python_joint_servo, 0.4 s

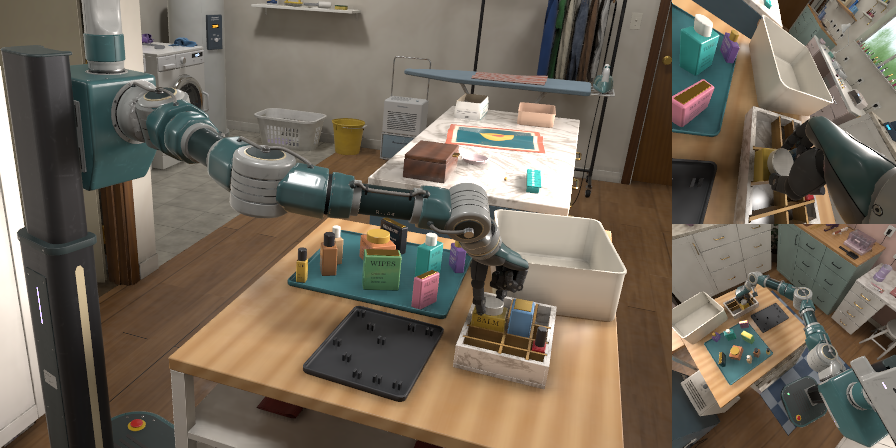R joints 104 109 -106 54 114 -55 -52, 252 -789 86, 0 -7 -100, 98 -21 2, 23, tips 15 19 124, 14 70 125, 6 45 63, -10 43 56, -22 42 51. Torso joints 655. Base. Camera -724 -1141 618, 76 54 -37, 59 -80 4
arm.servo_j([1.816, 1.898, -1.858, 0.949, 1.997, -0.964, -0.914])
arm.gripper.move(0.023)
arm.move_thumb(0.015, 0.019, 0.124)
arm.move_index(0.014, 0.070, 0.125)
arm.move_middle(0.006, 0.045, 0.063)
arm.move_ring(-0.010, 0.043, 0.056)
arm.move_little(-0.022, 0.042, 0.051)
torso.move(0.655)
base.move(0.000, 0.000, 0.000)

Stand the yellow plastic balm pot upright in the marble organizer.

arm.servo_j([1.831, 1.896, -1.901, 0.943, 2.020, -0.942, -0.931])
arm.gripper.move(0.008)
arm.move_thumb(0.016, 0.039, 0.120)
arm.move_index(0.017, 0.052, 0.120)
arm.move_ring(-0.010, 0.042, 0.056)
arm.move_little(-0.021, 0.041, 0.051)
